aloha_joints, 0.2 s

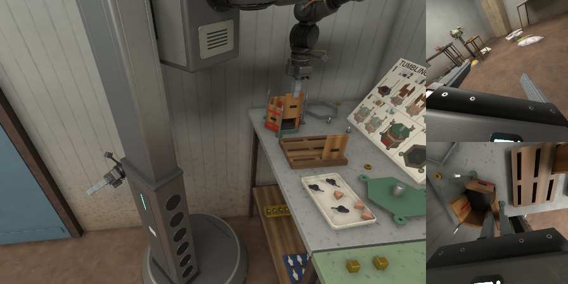R joints 92 29 -117 117 -66 -9 33, 431 -207 1031, -1 0 -100, -61 -80 1, 11. L joints -4 -4 137 16 58 39 -159, -285 219 747, -99 -1 -14, 8 77 -63, 110. Torso joints 930. Base. Camera -393 -610 1422, 56 60 -57, 71 -71 -5
[-0.074, -0.067, 2.391, 0.285, 1.020, 0.680, -2.777, 1.00, 1.609, 0.500, -2.036, 2.044, -1.156, -0.161, 0.581, 0.10, 0.930, 0.000, 0.000, 0.000]

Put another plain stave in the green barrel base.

[-0.074, -0.067, 2.394, 0.285, 1.017, 0.682, -2.780, 1.00, 1.526, 0.492, -2.060, 1.981, -1.112, -0.231, 0.524, 0.00, 0.930, 0.000, 0.000, 0.000]
